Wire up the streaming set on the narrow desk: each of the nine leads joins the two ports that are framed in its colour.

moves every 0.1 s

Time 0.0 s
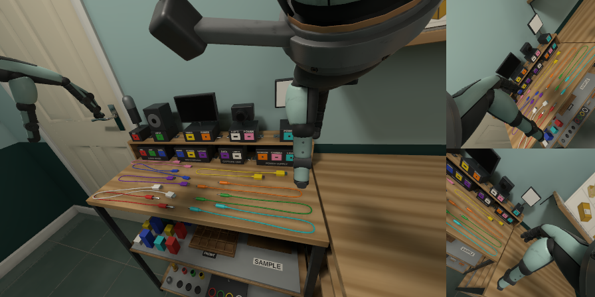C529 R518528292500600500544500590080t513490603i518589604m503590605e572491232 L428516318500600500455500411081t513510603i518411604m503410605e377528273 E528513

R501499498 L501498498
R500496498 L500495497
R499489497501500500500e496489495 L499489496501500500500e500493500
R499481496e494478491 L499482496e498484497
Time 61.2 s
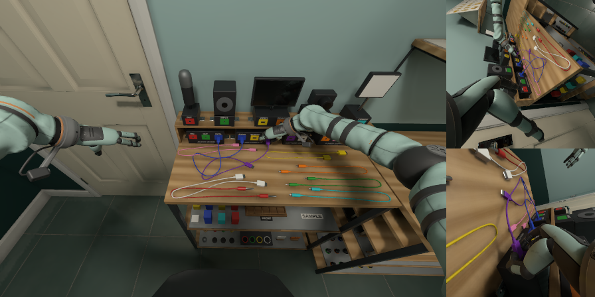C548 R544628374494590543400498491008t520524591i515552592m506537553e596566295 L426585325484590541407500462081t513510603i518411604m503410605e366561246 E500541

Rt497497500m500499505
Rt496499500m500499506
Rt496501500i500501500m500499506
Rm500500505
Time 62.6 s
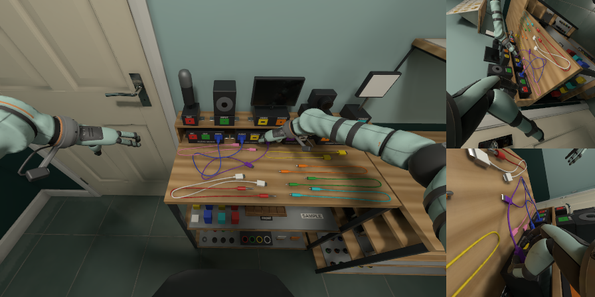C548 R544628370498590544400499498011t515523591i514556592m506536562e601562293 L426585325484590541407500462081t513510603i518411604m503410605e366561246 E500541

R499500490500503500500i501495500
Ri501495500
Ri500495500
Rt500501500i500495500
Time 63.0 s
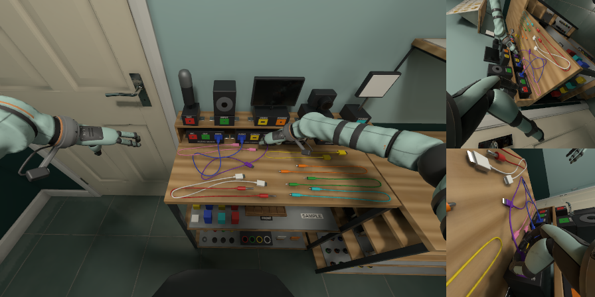C548 R543628368500590544400499500003t515527591i515550592m506536562e602561293 L426585325484590541407500462081t513510603i518411604m503410605e366561246 E500541

R500498500t500502500i500495500
R501498501t500503500i501495500
R502498502t500504500i500499500
R502498503t499504499
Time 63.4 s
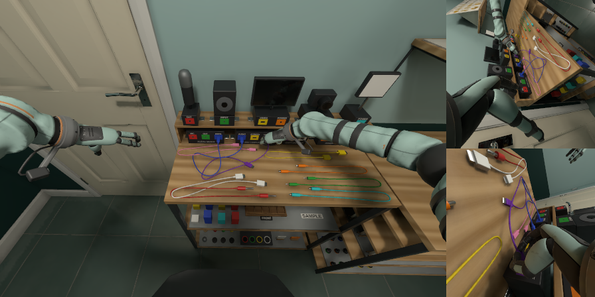C548 R544628369499590544400499500000t516529591i516546592m506536562e602561293 L426585325484590541407500462081t513510603i518411604m503410605e366561246 E500541

R502498504t499505499
R502498506
R501498507t498504500
R501498508t498501499i500497499
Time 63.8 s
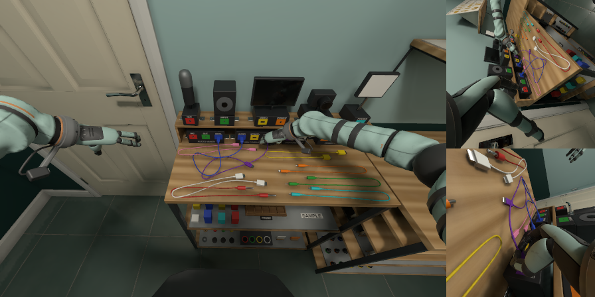C548 R544628370499590544400499500000t517532591i516548592m506536562e601562294 L426585325484590541407500462081t513510603i518411604m503410605e366561247 E500541

R502498509t498505497i501493497m500500498
R503498510t499508495i502489494m500500497
R502498509t499510494i502489494
R502498508m500500497
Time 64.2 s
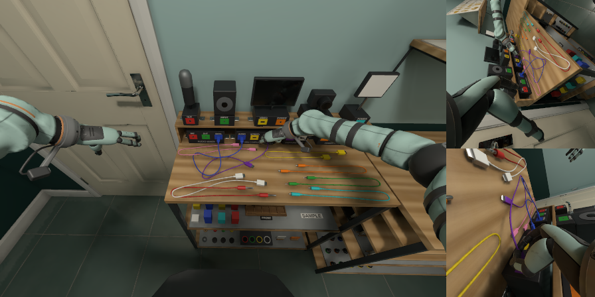C548 R544628371499590544400499500000t518532590i516546591m506537559e600563295 L426585326484590541407500462081t513510603i518411604m503410605e366562248 E500541

Rm500500497
hold
hold
R501499504m500500497
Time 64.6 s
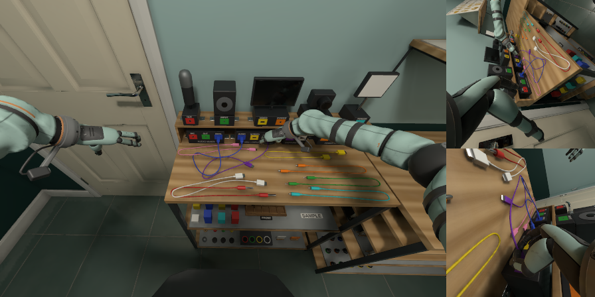C548 R544628371499590544400499500000t518532590i517546591m506537557e600563295 L426585326484590541407500462081t513510603i518411604m503410605e366562248 E500541

R501499501
R501499499
R501499498m500500499
Rt498507496i500494496m500500501
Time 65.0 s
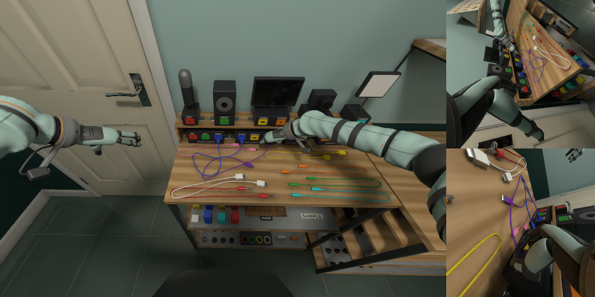C548 R544628370499590544400499500000t517532590i516546591m506537554e601562293 L426585325484590541407500462081t513510603i518411604m503410605e366561246 E500541

R501498498t498500499i499500499m500500505
Rt498495500i499505500m500499507
Ri499506501m500500503
Rt499494501i499506501m500500502
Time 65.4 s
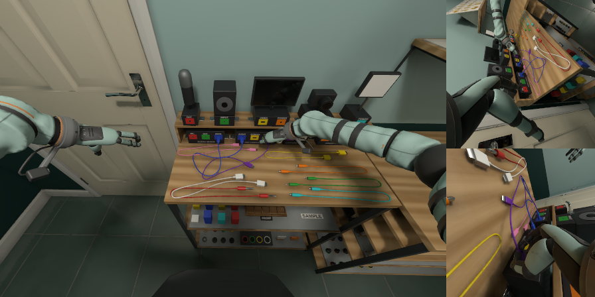C548 R544628369499590544400499500002t515529590i515551592m506536559e601562293 L426585325484590541407500462081t513510603i518411604m503410605e366561246 E500541

Ri500503500m500500502
Rt499496501i500501500m500500503
R500497498t499498501
R500493491t500501500i500499500
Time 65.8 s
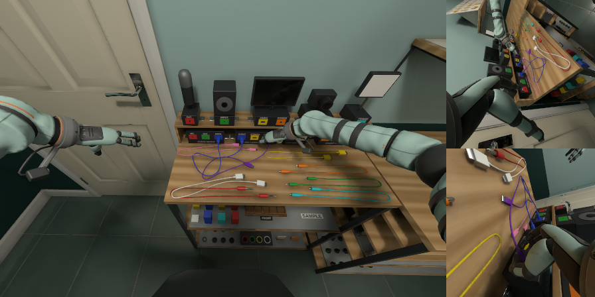C548 R544627369499590544400499500007t514525591i515553592m506536562e602562293 L426585325484590541407500462081t513510603i518411604m503410605e366561246 E500541

R500487483
R500480475e515476491
R500474469t500497500i499504500
R500467468t499491501i499509500
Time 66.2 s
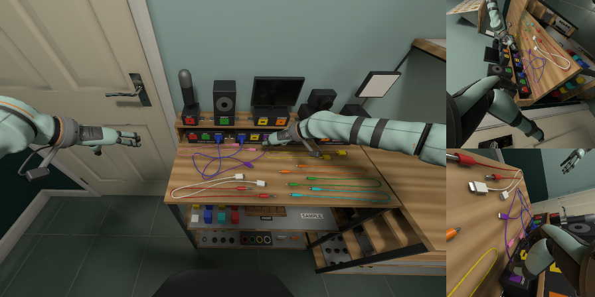C548 R544618358500590544400499500007t514525591i515554592m506536562e608552289 L426585325484590541407500462081t513510603i518411604m503410605e366561246 E500541

R500463469t499491500i499509500
R500464472
R500468476
R500473480
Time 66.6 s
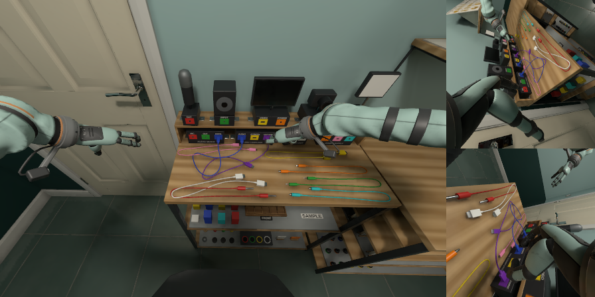C548 R544604347500590545400499500019t514517590i514561592m506536562e615540281 L426585325484590541407500462081t513510603i518411604m503410605e366561246 E500541

R500477484
R500482487
R500488490e502491496
R500493495
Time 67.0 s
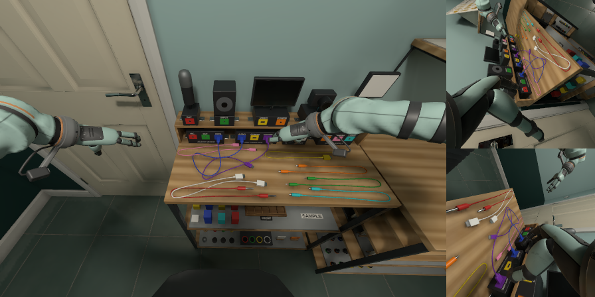C548 R544598342499590544400499500019t513517590i514562592m506536562e617535277 L426585325484590541407500462081t513510603i518411604m503410605e366561246 E500541

hold
hold
hold
hold
R501499498500501500500
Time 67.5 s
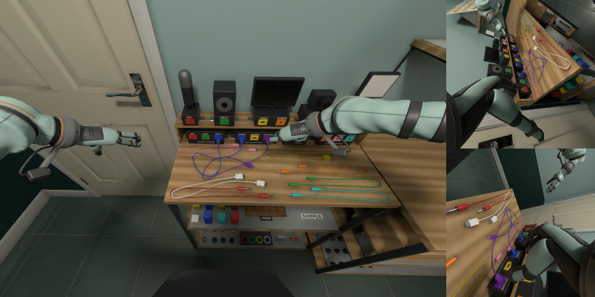C548 R544598342499590544400499500019t513517590i514562592m506536562e617534277 L426585325484590541407500462081t513510603i518411604m503410605e366561246 E500541

R503500498499503500500e502507499 Le500501501
R507501499498505501500e506514495
R513502500498508502500e509521492
R521503501498512502500e511523488
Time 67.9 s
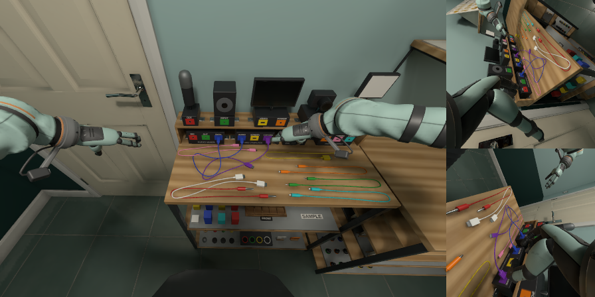C548 R547599342502591542400498508019t513517590i514562592m506536562e620539275 L426585325484590541407500462081t513510603i518411604m503410605e366561246 E500541

R528503502498515502500e513524483
R536500503499518501500e514523478
R542500502500521499500e514521475
R546499501501522498500e513517474
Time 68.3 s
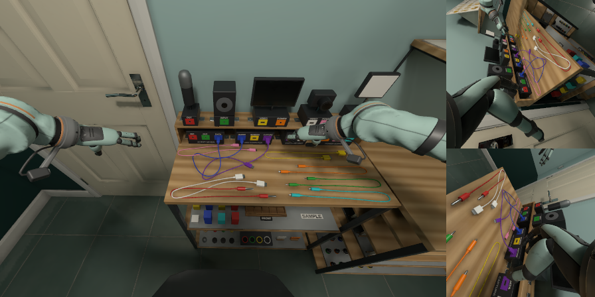C548 R562600344511592538406497534019t513517590i514562592m506536562e626549265 L426585325484590541407500462081t513510603i518411604m503410605e366561246 E500541

R546497500501521497500e510513477
R542495500502519497500e508510479
R534494499502516498500e506506483
R523495498502511498500e503504490
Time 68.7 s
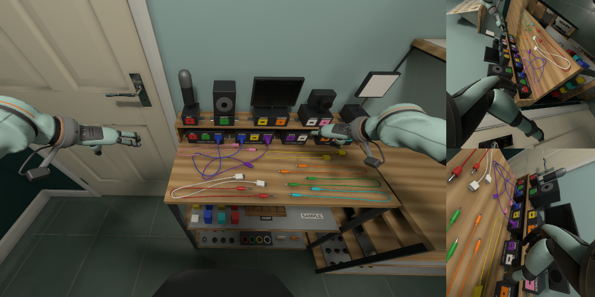C548 R581598344524591534419499559019t513517590i514562592m506536562e630552256 L426585325484590541407500462081t513510603i518411604m503410605e366561246 E500541

R512496498501505498500e501503496
R504497499e501501498
hold
hold
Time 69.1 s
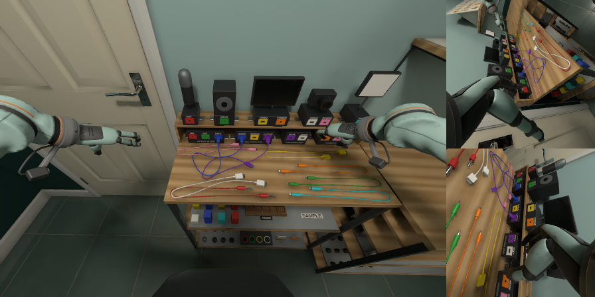C548 R584598344527590534422500563019t513517590i514562592m506536562e630553254 L426585325484590541407500462081t513510603i518411604m503410605e366561246 E500541

hold
R506504502500505500500
R514511506500510500500
R523517510500514500500
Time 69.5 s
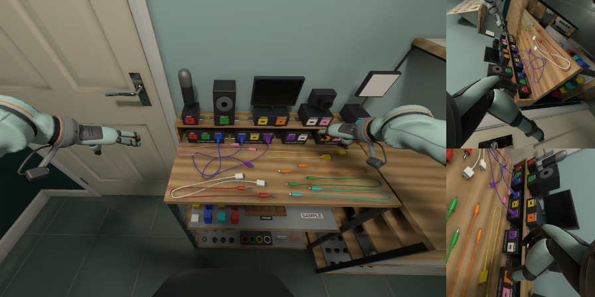C548 R587600345530590532427500568019t513517590i514562592m506536562e630554254 L426585325484590541407500462081t513510603i518411604m503410605e366561246 E500541

R529520512500517500500
R537521514501521499500
R543520514501524499500
R547515512500524500500
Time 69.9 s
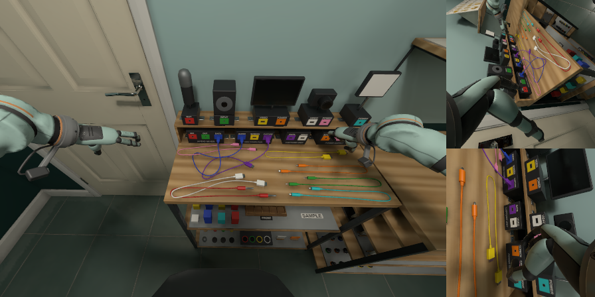C548 R603610351538590522451500587019t513517590i514562592m506536562e629560256 L426585325484590541407500462081t513510603i518411604m503410605e366561246 E500541

R547510511500523500500
R542511511501520499500
R534514511501515499500
R522519510500508499500
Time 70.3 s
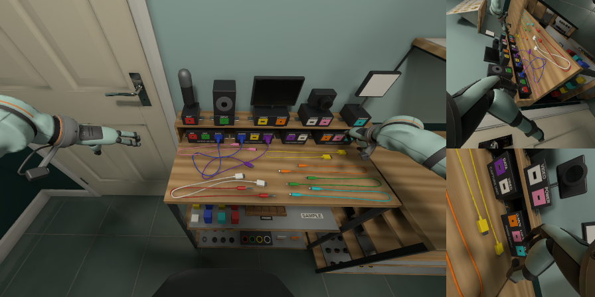C548 R621616356542590510478500598019t513517590i514562592m506536562e627565259 L426585325484590541407500462081t513510603i518411604m503410605e366561246 E500541

R511521509
R504517508
R501511505
R499505502
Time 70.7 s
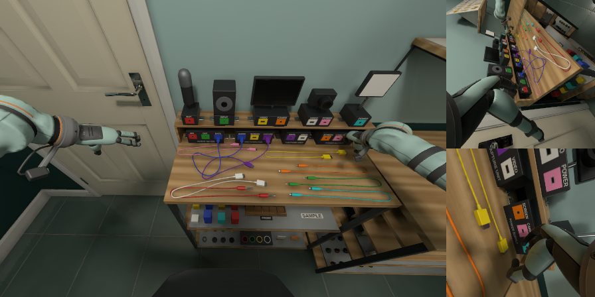C548 R624624360543590509480500598019t513517590i514562592m506536562e624571262 L426585325484590541407500462081t513510603i518411604m503410605e365561246 E500541

R499501500
hold
hold
hold
R500507503t500498500i500502500
